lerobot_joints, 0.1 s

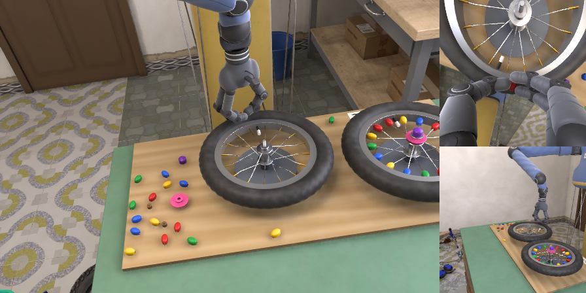R joints 87 32 -123 124 -62 -22 -107, 523 -135 121, 3 0 -100, 25 -97 1, 3, tips 0 -15 159, 15 4 158, -15 15 161. Torso joints 877. Camera 1360 -313 789, -74 9 -67, 22 97 -11
{"j1.pos": 87.4, "j2.pos": 32.0, "j3.pos": -123.3, "j4.pos": 124.0, "j5.pos": -61.7, "j6.pos": -22.5, "j7.pos": -106.8, "grip.pos": 2, "thumb_x.pos": 0.0, "thumb_y.pos": -15.3, "thumb_z.pos": 158.9, "index_x.pos": 15.2, "index_y.pos": 4.5, "index_z.pos": 157.9, "middle_x.pos": -15.2, "middle_y.pos": 15.1, "middle_z.pos": 161.1, "t1.pos": 877.4}

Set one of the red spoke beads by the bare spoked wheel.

{"j1.pos": 87.4, "j2.pos": 30.5, "j3.pos": -123.3, "j4.pos": 123.0, "j5.pos": -61.0, "j6.pos": -21.9, "j7.pos": -115.9, "grip.pos": 0, "thumb_x.pos": 0.0, "thumb_y.pos": -11.0, "thumb_z.pos": 156.6, "index_x.pos": 15.2, "index_y.pos": 5.1, "index_z.pos": 157.7, "middle_x.pos": -15.2, "middle_y.pos": 6.1, "middle_z.pos": 156.1, "t1.pos": 877.4}
